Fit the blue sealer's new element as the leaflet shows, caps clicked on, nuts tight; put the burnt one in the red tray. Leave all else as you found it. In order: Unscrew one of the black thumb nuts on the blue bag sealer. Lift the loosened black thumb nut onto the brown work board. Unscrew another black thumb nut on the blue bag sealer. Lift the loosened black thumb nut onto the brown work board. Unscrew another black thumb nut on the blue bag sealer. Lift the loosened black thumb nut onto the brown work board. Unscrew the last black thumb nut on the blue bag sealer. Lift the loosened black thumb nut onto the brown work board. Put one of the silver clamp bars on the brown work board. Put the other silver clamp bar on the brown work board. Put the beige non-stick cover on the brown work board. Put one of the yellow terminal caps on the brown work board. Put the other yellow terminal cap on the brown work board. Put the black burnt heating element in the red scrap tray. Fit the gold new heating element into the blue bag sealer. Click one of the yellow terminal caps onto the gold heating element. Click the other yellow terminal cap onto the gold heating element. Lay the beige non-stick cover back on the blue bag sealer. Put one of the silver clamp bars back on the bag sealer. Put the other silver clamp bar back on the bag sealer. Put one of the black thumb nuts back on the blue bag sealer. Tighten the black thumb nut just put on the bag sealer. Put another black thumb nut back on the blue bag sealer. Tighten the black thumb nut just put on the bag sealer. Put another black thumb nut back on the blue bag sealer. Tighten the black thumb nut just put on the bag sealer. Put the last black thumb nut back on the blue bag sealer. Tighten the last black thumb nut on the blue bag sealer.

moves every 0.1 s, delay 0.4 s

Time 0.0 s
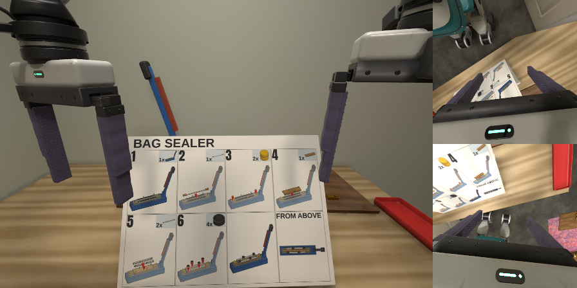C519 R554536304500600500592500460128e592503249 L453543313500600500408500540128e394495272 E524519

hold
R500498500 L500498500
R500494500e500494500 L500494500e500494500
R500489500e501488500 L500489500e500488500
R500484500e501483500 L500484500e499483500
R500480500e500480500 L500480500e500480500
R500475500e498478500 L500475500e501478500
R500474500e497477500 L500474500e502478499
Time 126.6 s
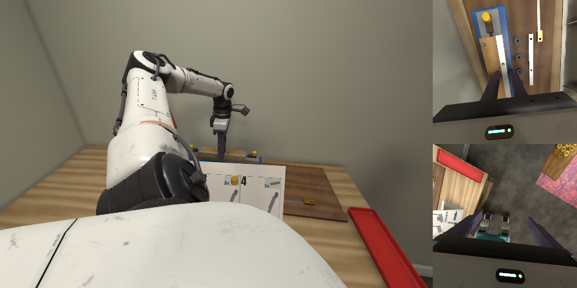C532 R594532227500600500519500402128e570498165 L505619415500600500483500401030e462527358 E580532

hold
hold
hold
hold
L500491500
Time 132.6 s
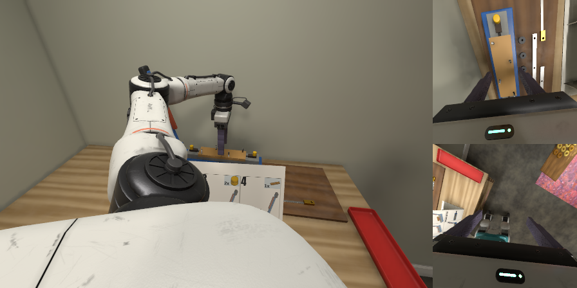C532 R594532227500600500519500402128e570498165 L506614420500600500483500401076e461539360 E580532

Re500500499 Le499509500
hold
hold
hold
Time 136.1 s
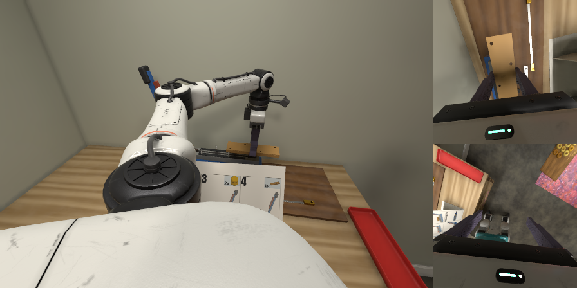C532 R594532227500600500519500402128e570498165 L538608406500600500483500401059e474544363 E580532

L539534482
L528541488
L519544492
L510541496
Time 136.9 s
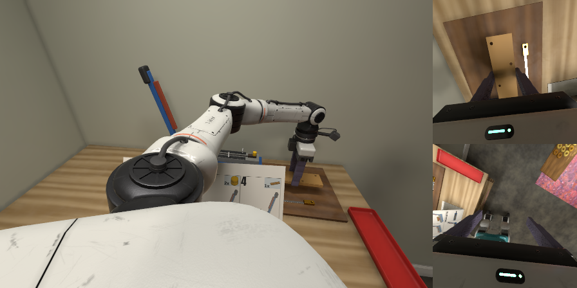C532 R594532227500600500519500402128e570498165 L574632390500600500483500401059e506549361 E580532

hold
hold
hold
hold
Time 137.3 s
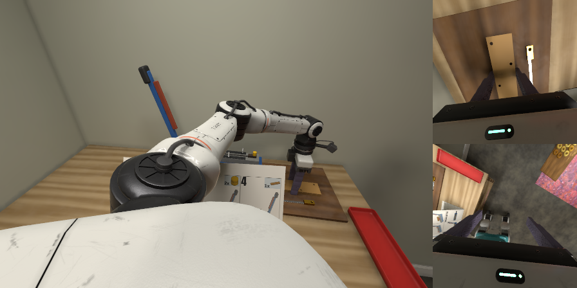C532 R594532227500600500519500402128e570498165 L575641390500600500482500402059e509554359 E580532

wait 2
L500489501
L498478502500500500460e494488503
L488469508500500500460
L476465516500500500460
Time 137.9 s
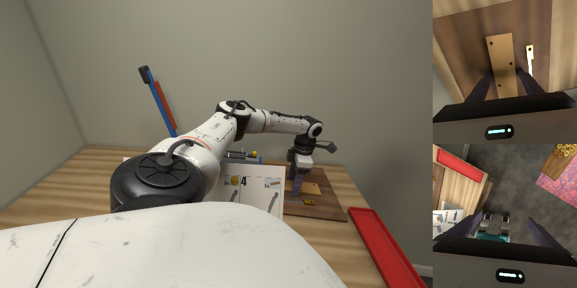C532 R594532227500600500519500402128e570498165 L575641389500600500482500402076e509554359 E580532

L467466523500500500466
L461469527
L459471528
L459471528
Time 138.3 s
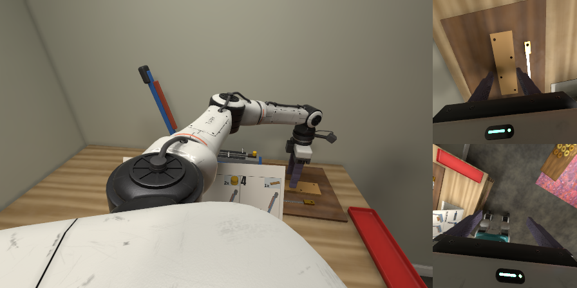C532 R594532227500600500519500402128e570498165 L571630392500600500482500402055e505550361 E580532

L461472527
L465477524
L475490517
L485501511
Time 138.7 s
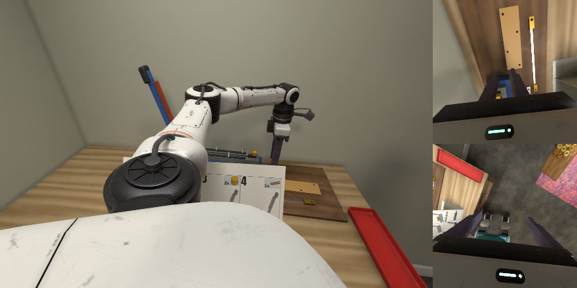C532 R594532227500600500519500402128e570498165 L554616404501600500482500402032e491545363 E580532

L494504505
hold
hold
L500500500
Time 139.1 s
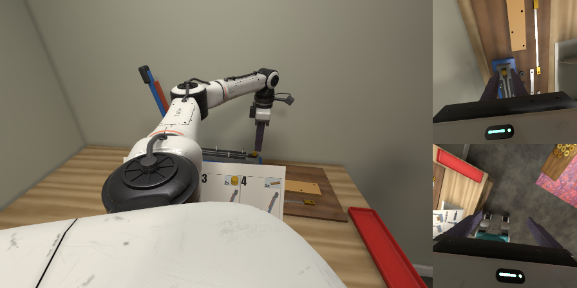C532 R594532227500600500519500402128e570498165 L541609413501600500482500402032e484544364 E580532

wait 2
L500509500500499500500
L499517500
L499519500
L500517499
L500510500
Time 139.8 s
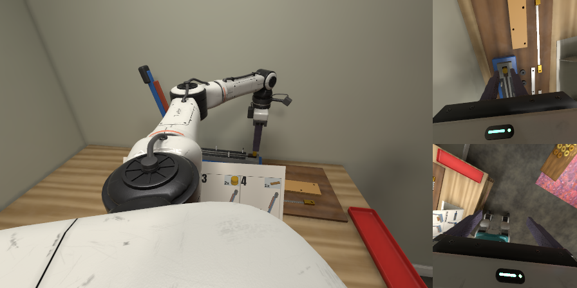C532 R594532227500600500519500402128e570498165 L539609414500600500482500402032e483544364 E580532

L500503500
hold
L500500500500500500468
hold
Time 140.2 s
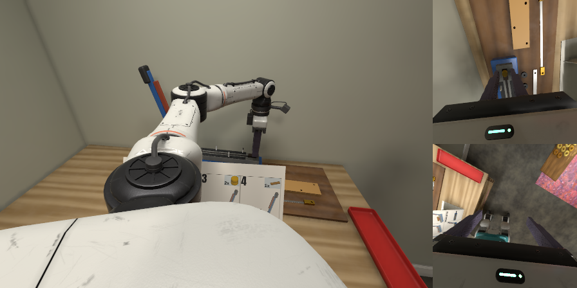C532 R594532227500600500519500402128e570498165 L539617413500600500483500401032e483545364 E580532

hold
hold
hold
hold
hold
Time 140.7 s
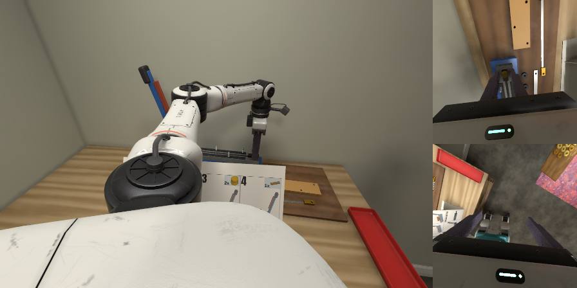C532 R594532227500600500519500402128e570498165 L539618414500600500483500401022e483545364 E580532

hold
L500498500
L500496500
L500494500
L500494499
hold
L500500500
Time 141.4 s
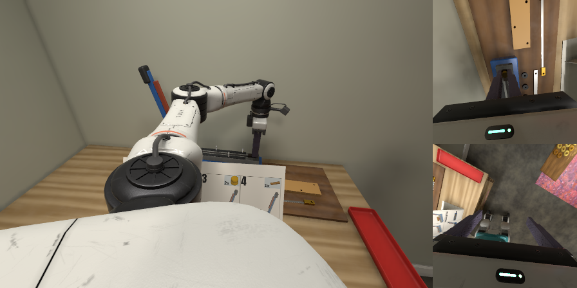C532 R594532227500600500519500402128e570498164 L539618413500600500483500401015e483545363 E580532

hold
hold
L502493500
L506485499
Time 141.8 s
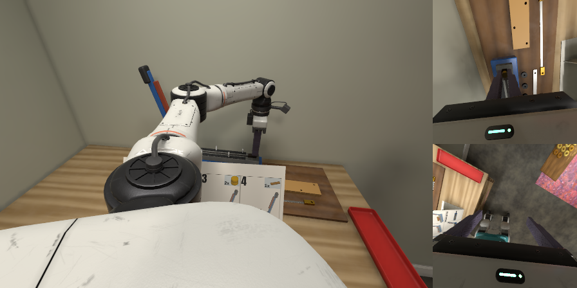C532 R594532227500600500519500402128e570498165 L539616413500600500483500401015e483545364 E580532

L517498497
L530524494
L534542494e533507497
L532548495
L522543497
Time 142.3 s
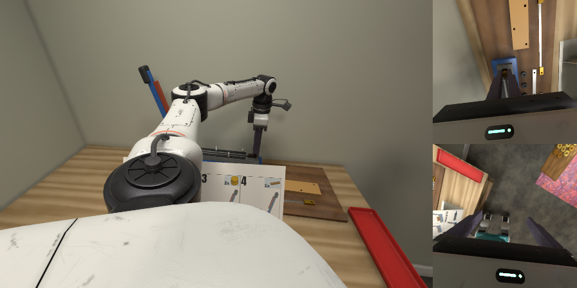C532 R594532227500600500519500402128e570498165 L540613413500600500483500401015e484545364 E580532

L511537498
L504526500
L501515501500500499517
L500507501
